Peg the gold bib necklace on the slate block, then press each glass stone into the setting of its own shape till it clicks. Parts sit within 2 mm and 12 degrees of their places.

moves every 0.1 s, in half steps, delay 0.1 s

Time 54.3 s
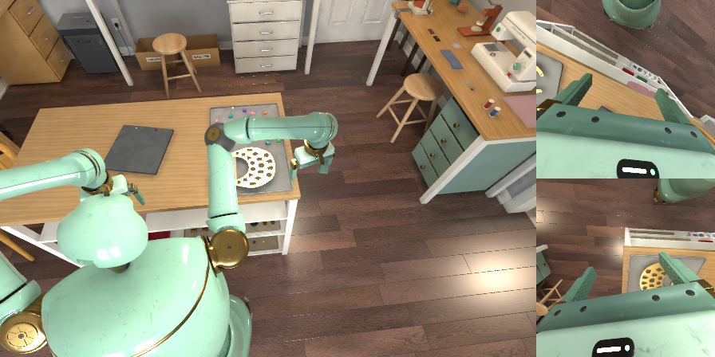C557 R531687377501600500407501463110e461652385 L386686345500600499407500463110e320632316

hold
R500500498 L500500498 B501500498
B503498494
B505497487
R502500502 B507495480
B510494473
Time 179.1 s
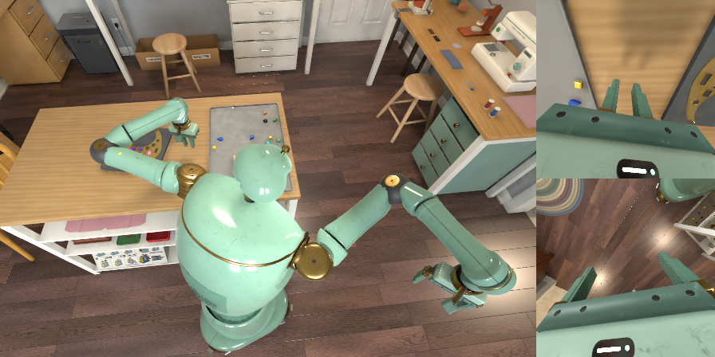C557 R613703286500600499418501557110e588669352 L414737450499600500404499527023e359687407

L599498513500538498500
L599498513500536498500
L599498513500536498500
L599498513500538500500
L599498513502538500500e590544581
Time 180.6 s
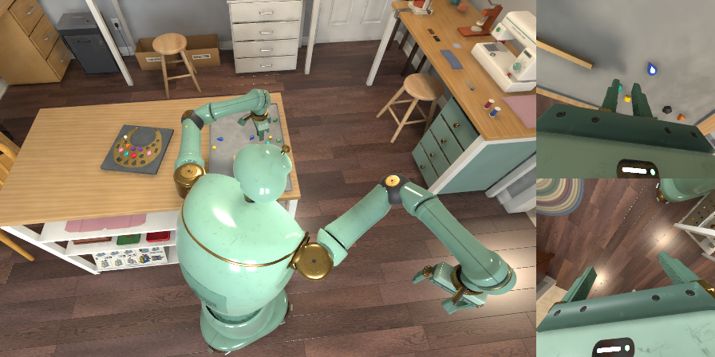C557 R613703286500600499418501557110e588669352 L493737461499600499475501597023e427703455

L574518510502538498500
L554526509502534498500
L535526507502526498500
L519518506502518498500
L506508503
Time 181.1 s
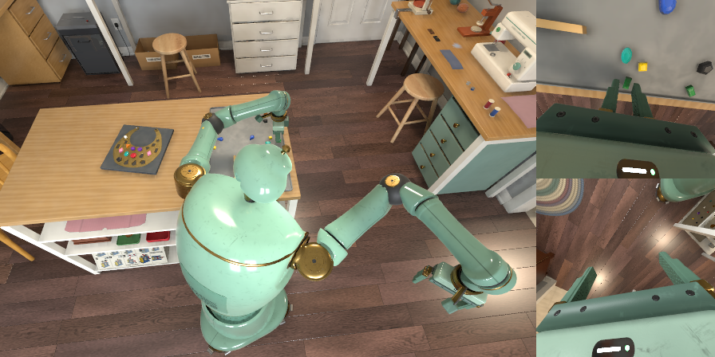C557 R613703286500600499418501557110e588669352 L508742463499600499502501600023e440709454

hold
hold
L498508502502502500500
L499516504502504500500
L498518502
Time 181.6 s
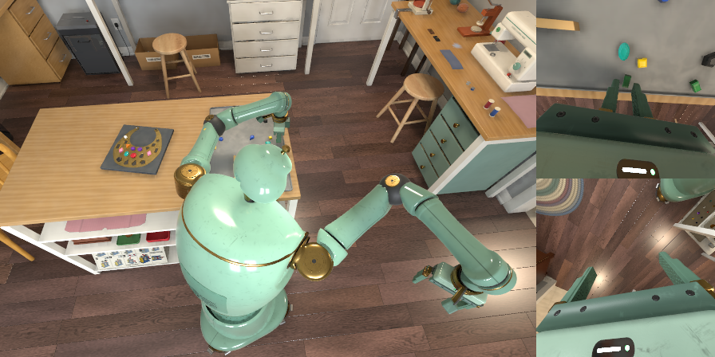C557 R613703286500600499418501557110e588669352 L509744464500600500506500600023e440710453

L500514500
L500512500
L500510500
hold
hold
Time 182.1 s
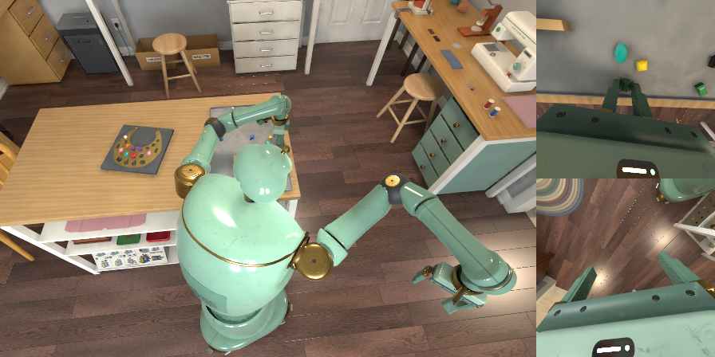C557 R613703286500600499418501557110e588669352 L509748464500600500507500600023e440714453

L500498498500500500477
hold
hold
hold
hold
L498492500
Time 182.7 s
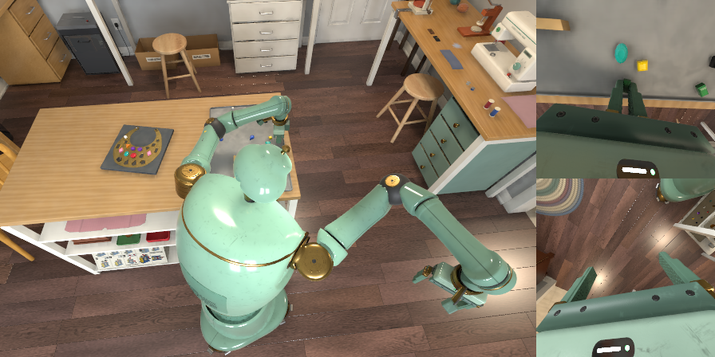C557 R613703286500600499418501557110e588669352 L509748464500600500507500600011e440714453

L498484498
L498476498
L496470499
L480466499500496500500
L459464495500490500500
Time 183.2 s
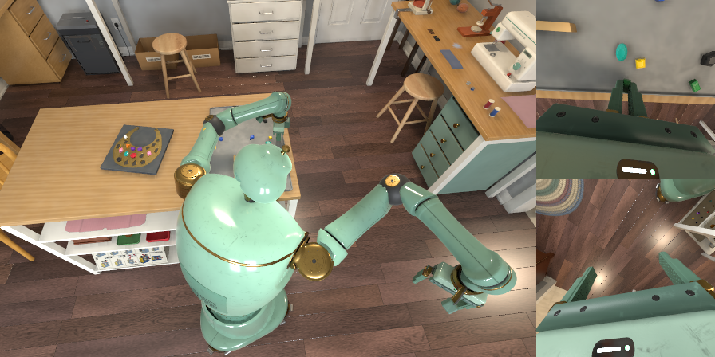C557 R613703286500600499418501557110e588669352 L508743464500600500507500600011e440710453

L437468494498482500500
L421476495498478500500
L402488495498476500500
L392494494498476500500
L388500493498476500500
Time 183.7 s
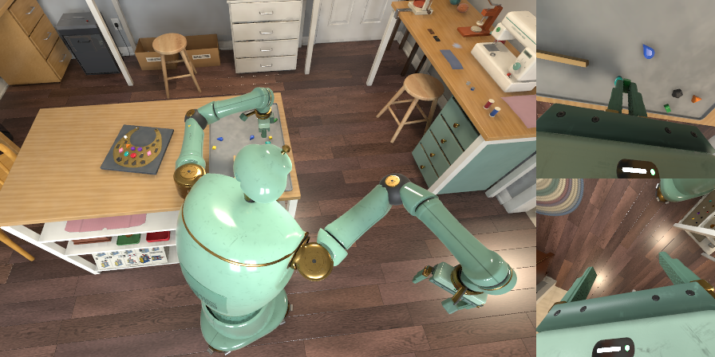C557 R613703286500600499418501557110e588669351 L489737463501600501489499599011e423703455

L390500491498476502500
L388502491498476502500
L388500493498476500500
L388500495498474500500
L388500495498474502500
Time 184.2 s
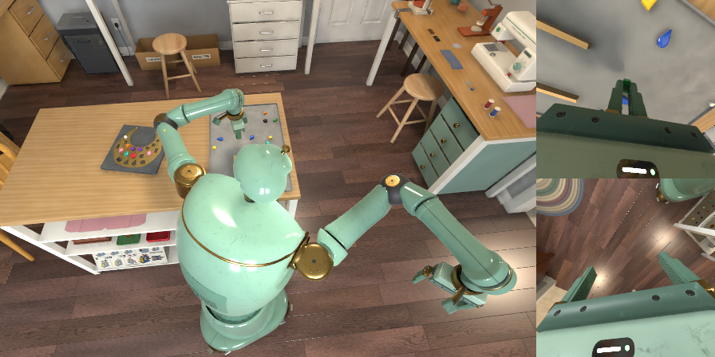C557 R613703286500600499418501557110e588669351 L460737461501600500468500595011e394701446

L388502493498476502500
L388502493500476500500
L388500493500476500500
L388500495500476500500
L390500495498476502500
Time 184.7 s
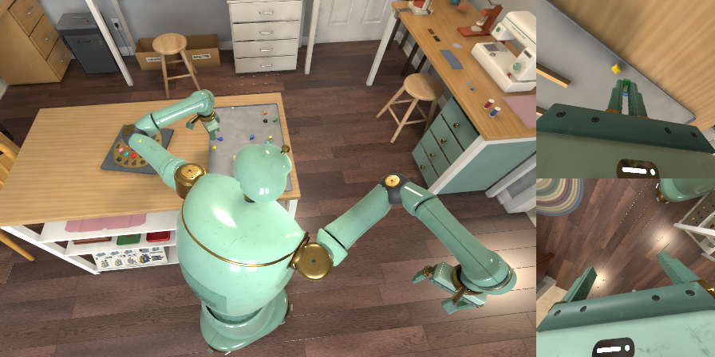C557 R613703286500600499418501557110e588669351 L428737460501600500446500584011e366695422

L390500495498476502500
L390500495500476500500
L390500495500476500500
L390500495500474500500
L390500495500474502500e478494430
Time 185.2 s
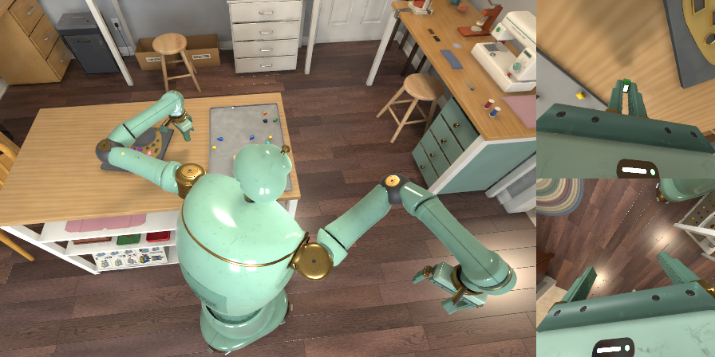C557 R613703286500600499418501557110e588669351 L399737458501600500429501570011e356689400

L390500495500476502500e484500438
L390500495500476502500e489502447
L390500495500476500500e492502455
L390500495500476500500e495502462
L390500495500476502500e496504472
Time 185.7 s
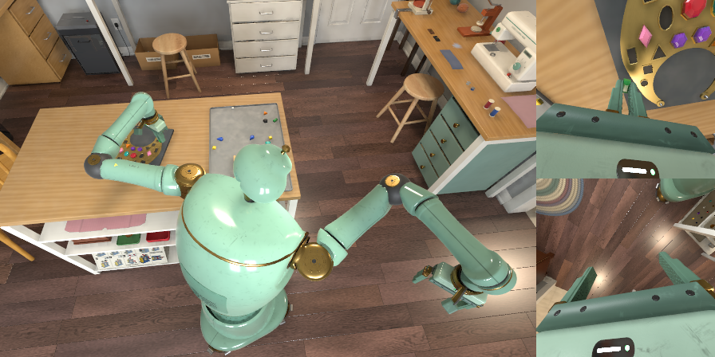C557 R613703286500600499418501557110e588669351 L370737456501600500415501552011e353690386

L391500497500476502500e497506480
L391498497500476502500e498506488
L388500495500476502500e499506496
L393500496500476502500e501506504
L397500498500476502500e501506510
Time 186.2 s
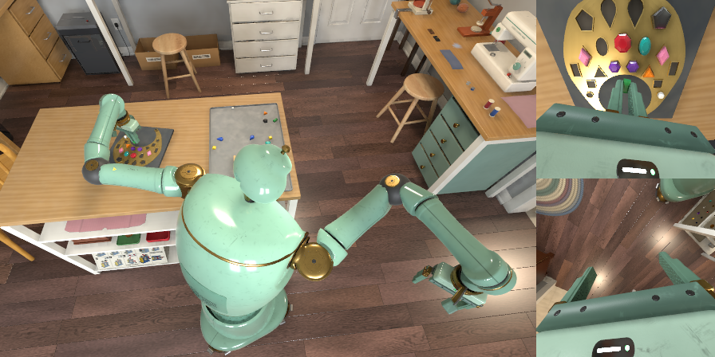C557 R613703286500600499418501557110e588669352 L341737455501600500405501532011e352691383

L413506498500476502500e500506516
L431510497500476502500e500506516
L454512500500480502500
L472510502500486502500
L488504502500492502500
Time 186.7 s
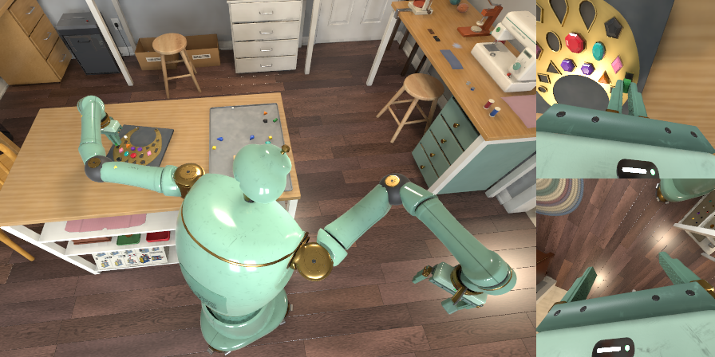C557 R613703286500600499418501557110e588669351 L325739454501600500401501514011e352693387

L496500501
hold
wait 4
L502500500
hold
hold
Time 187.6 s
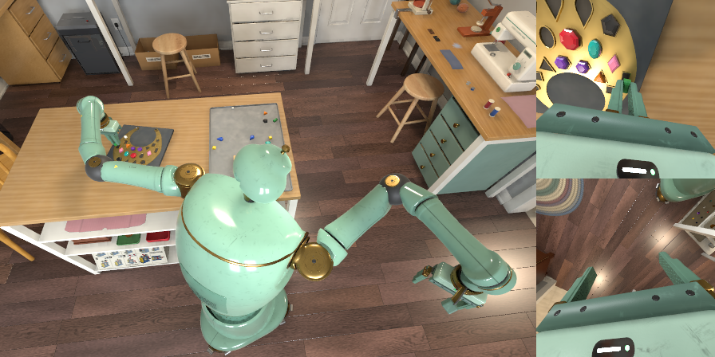C557 R613703286500600499418501557110e588669352 L325740454500600500401500513011e352693387

hold
L500498498
L499498494
L499500492
L499500492
L499504496
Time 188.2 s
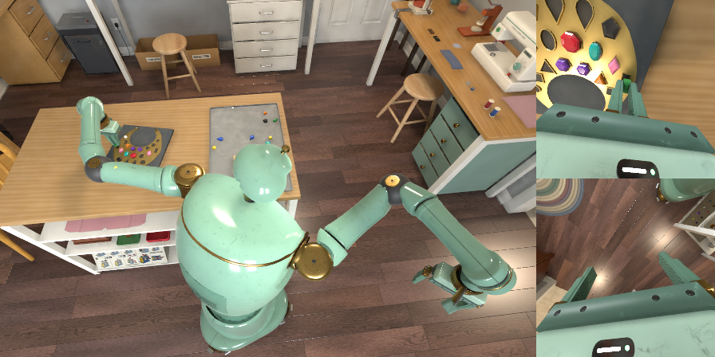C557 R613703286500600499418501557110e588669352 L325740453500600500401500513011e352693386

L500508498
L500510500
L500508500
L500508498
L500508498
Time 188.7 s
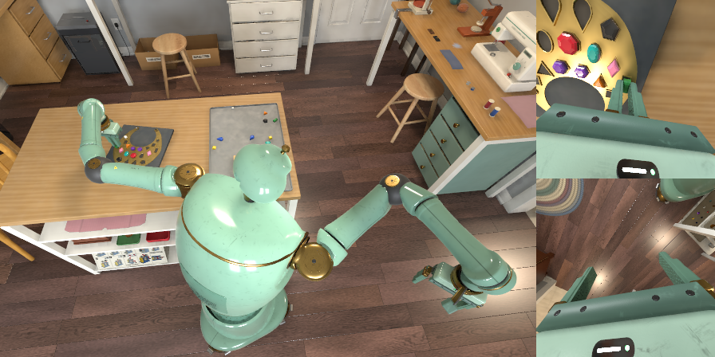C557 R613703286500600499418501557110e588669352 L325742453500600500401500513011e352693386

L500508498
L500508500
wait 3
L498500500
hold
hold
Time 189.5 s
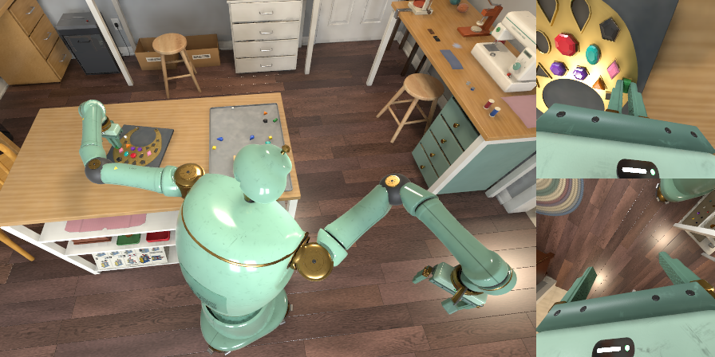C557 R613703286500600499418501557110e588669352 L325743453500600500401500513011e352694385

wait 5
L500500500500500500514
L500500500500500500505
hold
hold
L500498498
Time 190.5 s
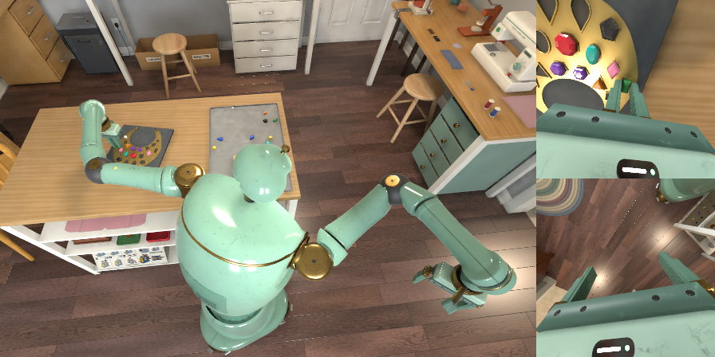C557 R613703286500600499418501557110e588669352 L325743453500600500401500513016e352694386

L500492498
L500484498
L500478500
L504478499500502500507
L520482501500504500500
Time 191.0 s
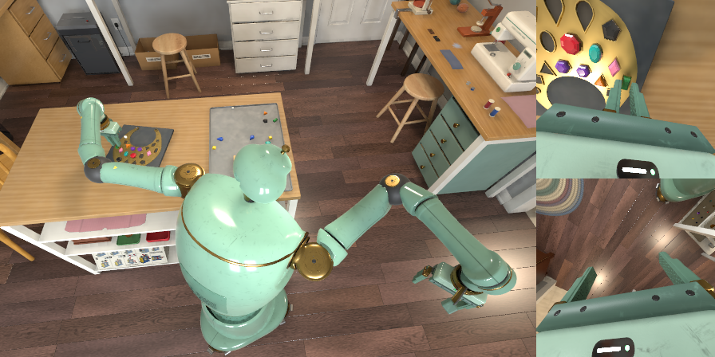C557 R613703286500600499418501557110e588669352 L325740453500600500401500513017e352692385

L541486503500508500500
L565490503500514500500
L583494505500518500500e499496490
L598498507498520500500e501496490
L606498508500520498500e500494500
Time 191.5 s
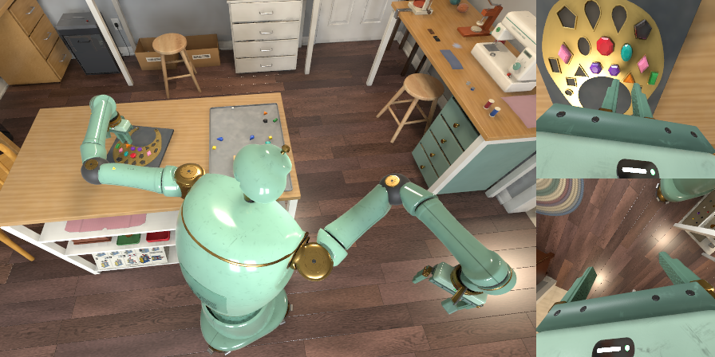C557 R613703286500600499418501557110e588669352 L340737454499600500403499524023e352690383

L612498507500520498500e501492506
L614498507500520498500e502492516
L614500509500520498500e503494526
L614500509500520498500e504496532
L612500507498520498500e508494543
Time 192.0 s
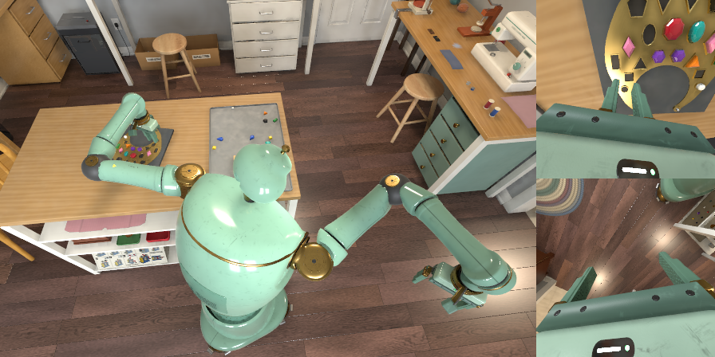C557 R613703286500600499418501557110e588669352 L369737457499600500409499541023e353688385

L612498507498520498500e509498551
L612498509500520498500e512502559
L610498509500520498500e517504566
L612500509500520498500e522508572
L612500509500520498500e529514579
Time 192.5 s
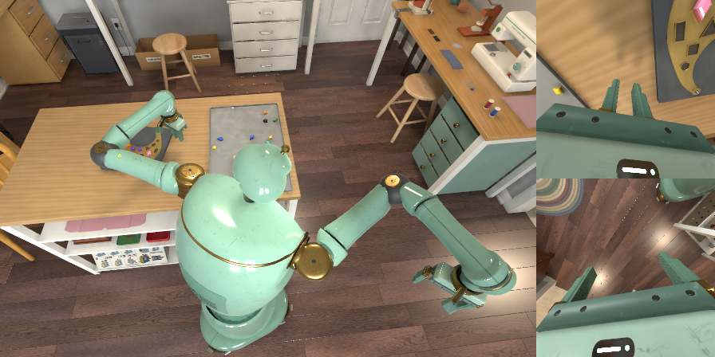C557 R613703286500600499418501557110e588669352 L398737459499600499418500557023e355688399

L610498507500520500500e536520584
L608498508500520500500e544526589
L612498507500520498500
L610498509502520498500
L610500509502520498500
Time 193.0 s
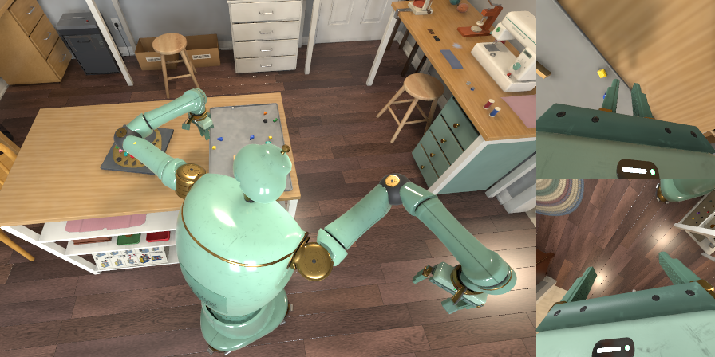C557 R613703286500600499418501557110e588669352 L428737462500600499429500571023e366694422

L610498509500520500500
L610498509500518500500e593528578
L610498509500518498500
L610498509502520498500
L610498509502520500500
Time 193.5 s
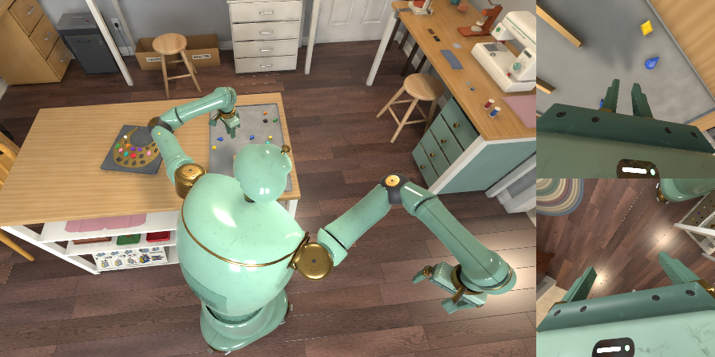C557 R613703286500600499418501557110e588669352 L460737465500600499444501583023e394703446

L608498510502520500500
L608498510502520498500
L606500508500520498500
L600504509500520498500
L586516509502520498500
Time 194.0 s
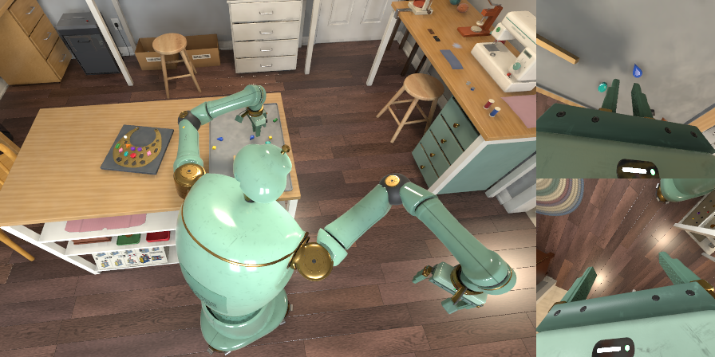C557 R613703286500600499418501557110e588669352 L486737467499600499459501591023e416704453

L566526507502518498500
L543526504502514498500
L525520503502510498500
L510512503502506500500
hold
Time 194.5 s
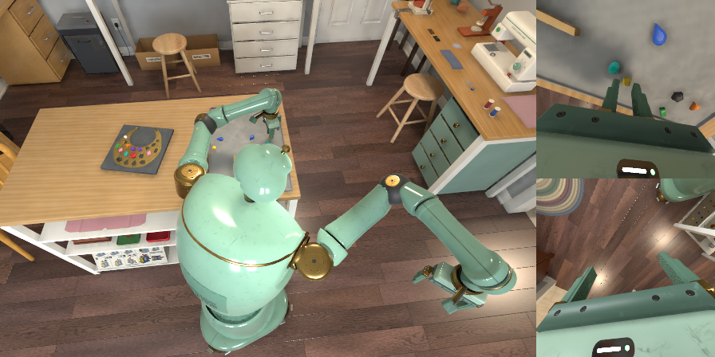C557 R613703286500600499418501557110e588669352 L499743468500600499471501596023e431709454

hold
hold
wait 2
L498498498
hold
hold
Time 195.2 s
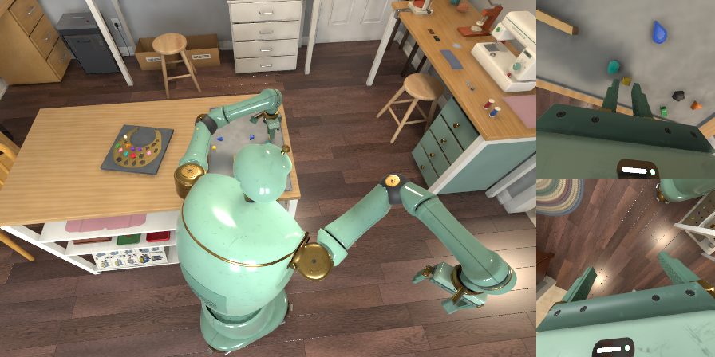C557 R613703286500600499418501557110e588669352 L499743468500600500472500596023e432709454

L498500500
L500506502
L501514504
L500516502
L500514500500500498500
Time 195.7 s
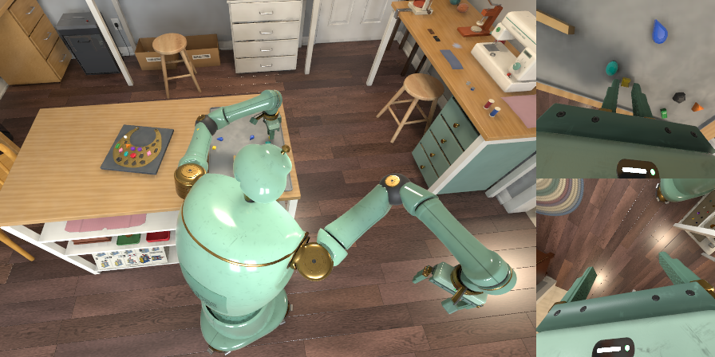C557 R613703286500600499418501557110e588669352 L499745469500600500472500596023e432711454

L500512498
L500508500
L500504500
hold
hold
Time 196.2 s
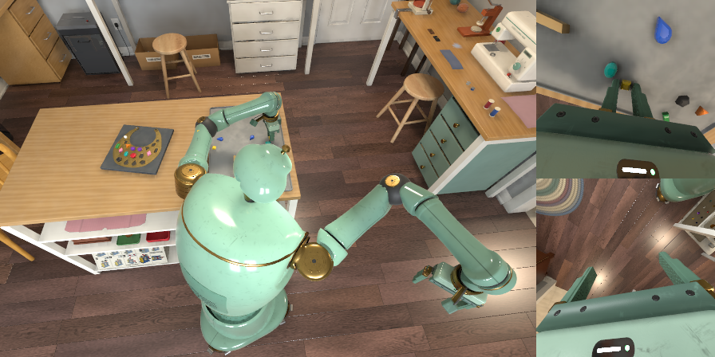C557 R613703286500600499418501557110e588669352 L500748469500600500472500596023e432713453

L498498498500500500485
hold
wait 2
L500498500
L500492500
L500484500
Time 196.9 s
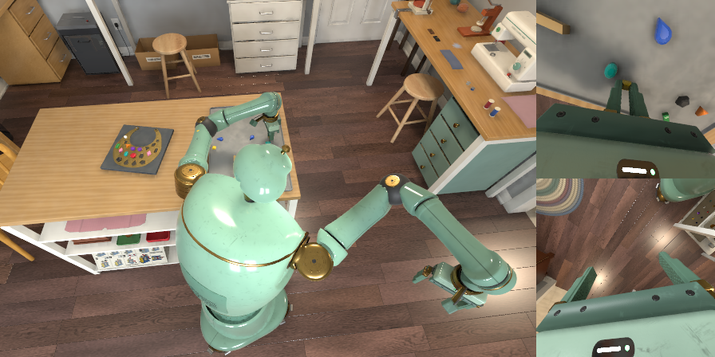C557 R613703286500600499418501557110e588669352 L499748469500600500472501596014e432713454

L498476498
L496470499
L479466497500502500500
L461464493500504500500
L438468492500506500500
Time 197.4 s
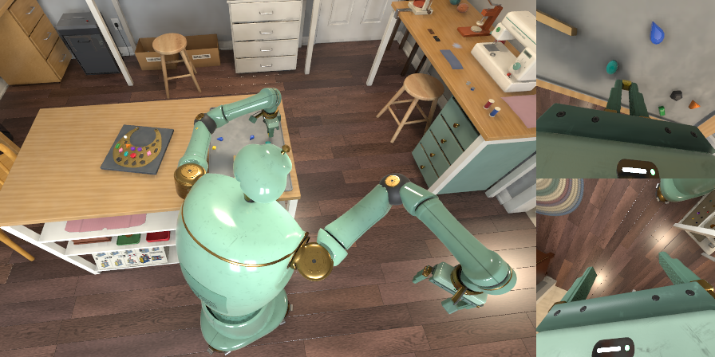C557 R613703286500600499418501557110e588669352 L497741469501600500472500596014e427707454

L422476490500508502500
L406486488498510502500
L395496488498510502500
L389500489498508500500
L391500488498508500500
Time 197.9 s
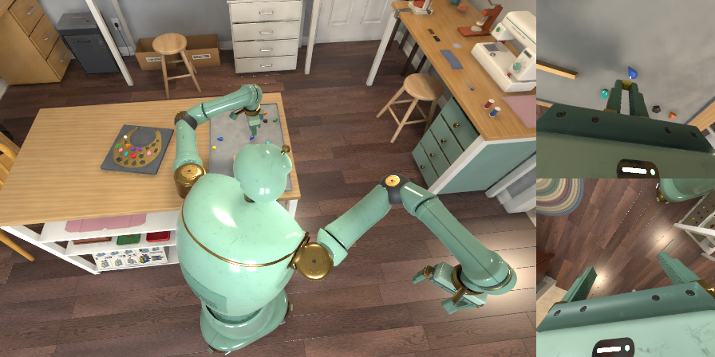C557 R613703286500600499418501557110e588669351 L477737467501600500479500598014e410704452

L391500486498508502500
L391502486500510502500
L391502488500510502500
L389500489500508502500
L391500488500508502500
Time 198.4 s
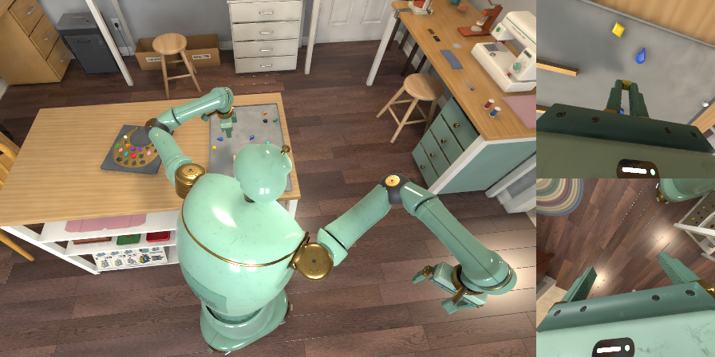C557 R613703286500600499418501557110e588669351 L449737464501600500487500599014e383702440

L391500488500510500500
L393500488498510500500
L393500488498508500500
L394500490500508502500
L392500490502508502500
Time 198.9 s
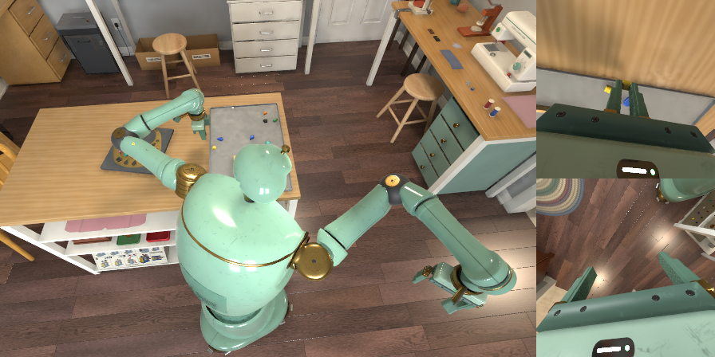C557 R613703286500600499418501557110e588669351 L418737460501600499495501600014e361689412

L391500488500508500500
L393500488500508500500
L394500490500510502500
L394500490500510502500
L396500490500508502500e487508445
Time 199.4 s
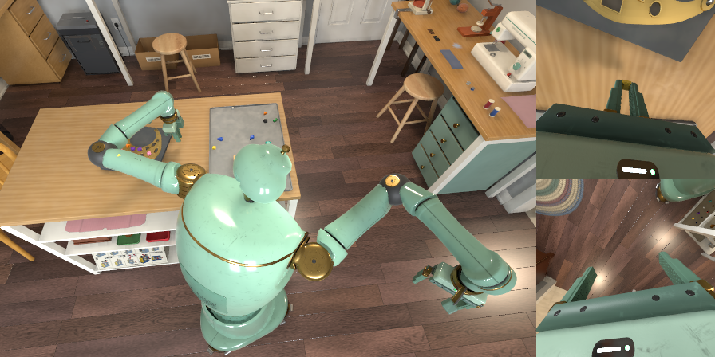C557 R613703286500600499418501557110e588669351 L390737457501600500504500600014e354685392

L400500489500508502500e490516455
L414506491500508502500
L435510495500508502500
L455510496500508502500
L471510496
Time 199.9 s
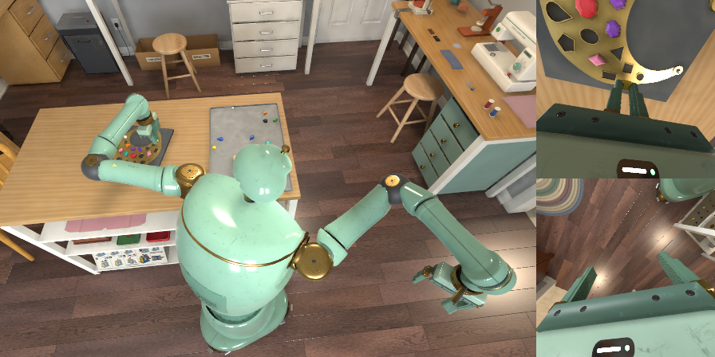C557 R613703286500600499418501557110e588669352 L369738455501600500510500600014e353688384

L486506498
hold
L500498500
hold
hold
hold
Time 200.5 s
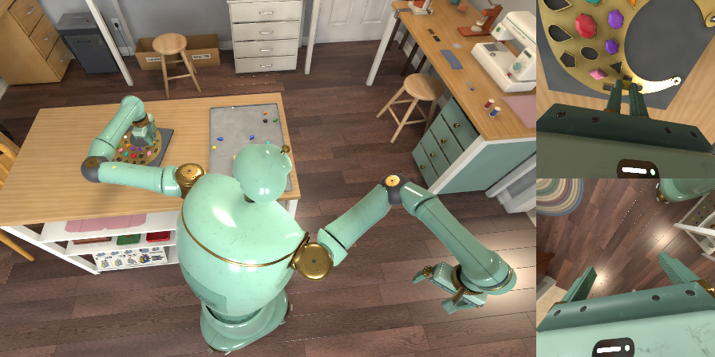C557 R613703286500600499418501557110e588669352 L365739455500600500512500599014e352688383

hold
L502500500
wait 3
L498500500500502498500
hold
L498500500498502498500
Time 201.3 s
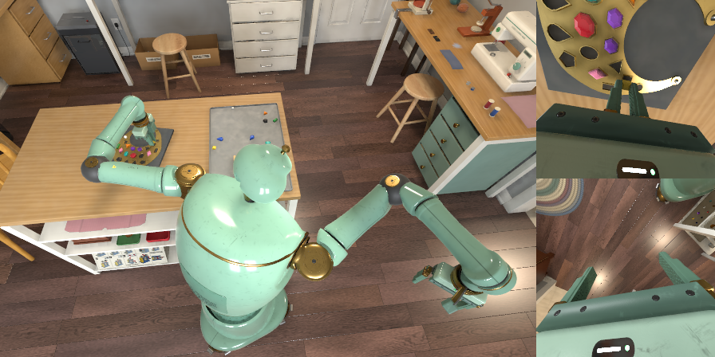C557 R613703286500600499418501557110e588669352 L365740455501600499513501599014e352689384

L498502502498502498500
L498506502
L498510500
L500510498
L500508498
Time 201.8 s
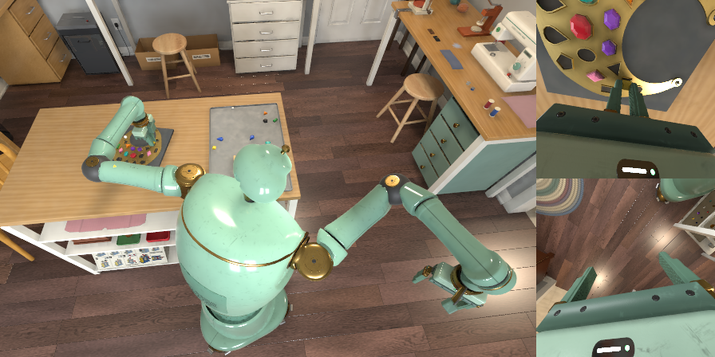C557 R613703286500600499418501557110e588669352 L365741455502600498514502599014e352689384

L500506500
L500506500
L500508500
L500508498
L500506498
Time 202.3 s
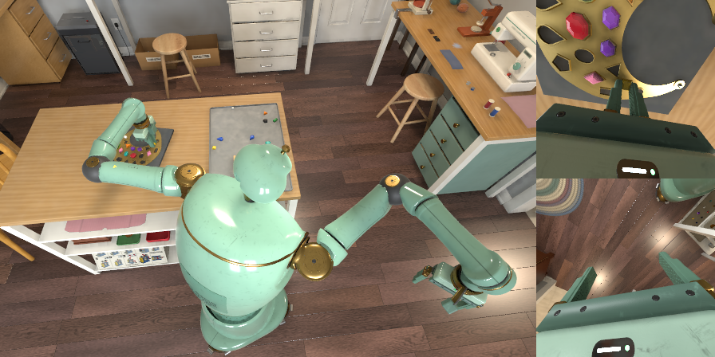C557 R613703286500600499418501557110e588669351 L365743455501600498514501599014e352690384

hold
hold
L500500500500500500500
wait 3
L498500498500500500515
L498500500500500500505
hold
L500500500
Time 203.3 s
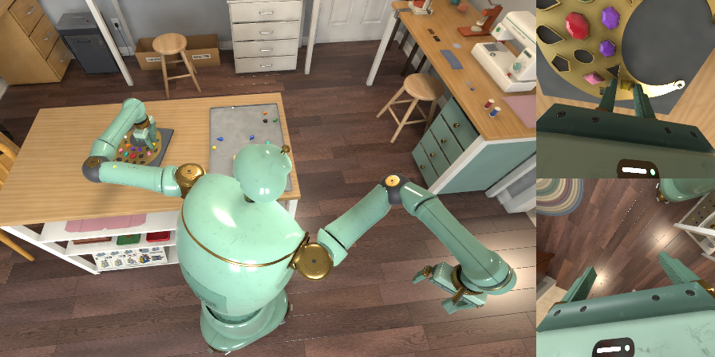C557 R613703286500600499418501557110e588669352 L365743455501600498514501599023e352690384

L500498498
L500490498
L500482498500500498500
L500476500
L498480500500500500481
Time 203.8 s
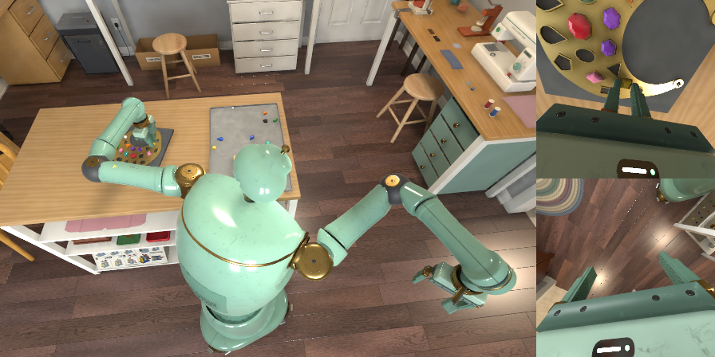C557 R613703286500600499418501557110e588669352 L365741455502600498514501599019e353688384

L496490501500500502500
L496500499503500504500
L498504500502500502500
L500506500
L500506500
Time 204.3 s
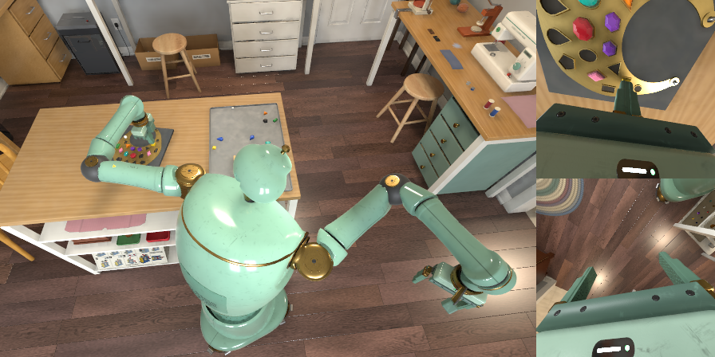C557 R613703286500600499418501557110e588669352 L364740455500600499514501599000e353688384

L500506498
L498504498
L498504500
L500506500
hold
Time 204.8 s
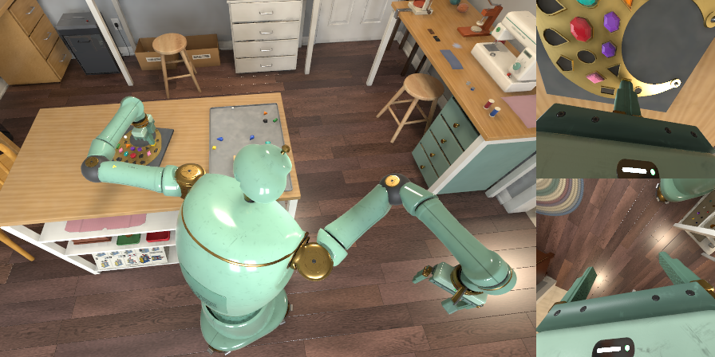C557 R613703286500600499418501557110e588669352 L364741455501600499514501599000e352689384

hold
L500498498
L500492498
L500486498
L502484500500500500527
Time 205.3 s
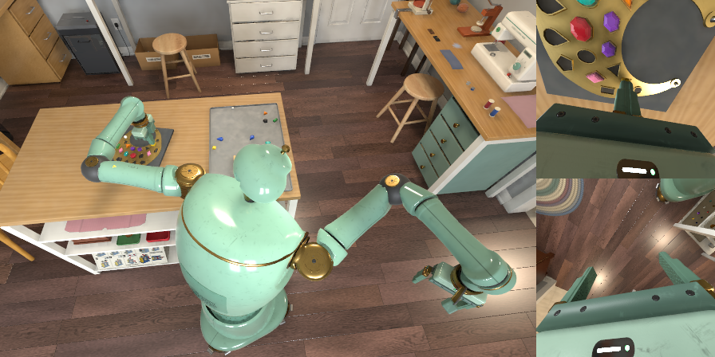C557 R613703286500600499418501557110e588669352 L364740455501600499514501599000e352688384

L520486499e501498506
L540488501500498500500e501496510
L565490501e502494516
L583494501500498500500
L599498503500498500500
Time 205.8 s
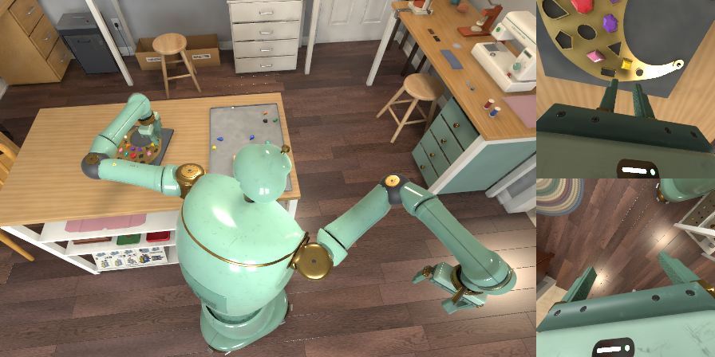C557 R613703286500600499418501557110e588669352 L374737456500600500513500599027e353687386

L609498501500496498500
L613498501e514496559
L613498501500496498500e520506570
L615500503e525512579
L615500503498498498500e532520589
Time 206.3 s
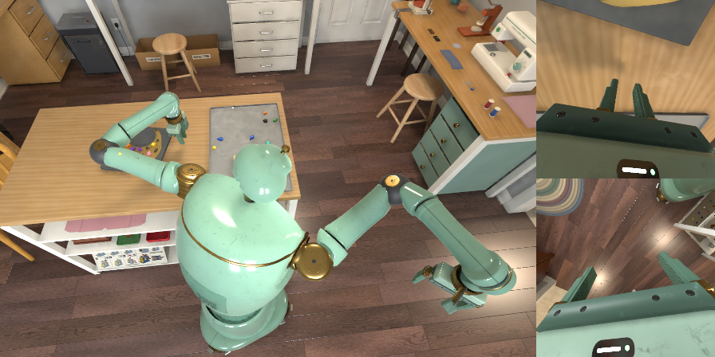C557 R613703286500600499418501557110e588669352 L403737457500600500510500600027e356685399

L613498503500498498500
L613498503500496500500
L613498503
L613498503500498498500
L613498503500496498500
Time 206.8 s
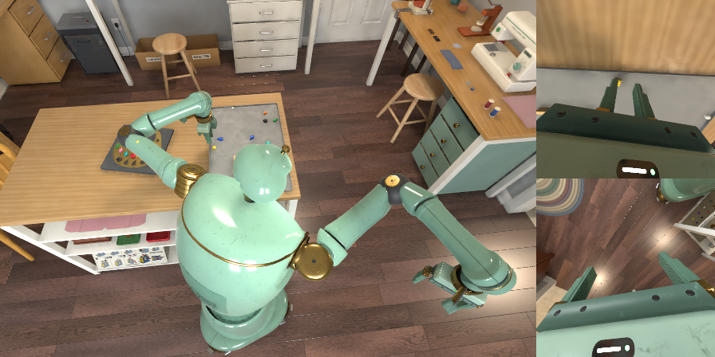C557 R613703286500600499418501557110e588669352 L437737458500600499507501600027e372698429

L613498503e596546584
L613498503500496500500
L613498503
L613498503502496498500e604502553
L614498505502496498500
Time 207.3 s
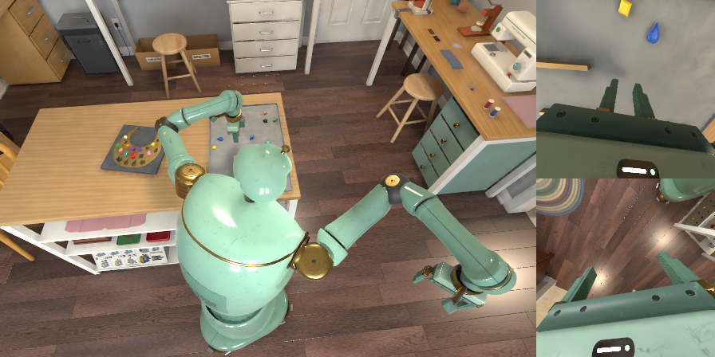C557 R613703286500600499418501557110e588669352 L464737459500600499505501600027e394705446

L609498503
L605504504500496498500
L591514502
L571524503
L547526502502498498500
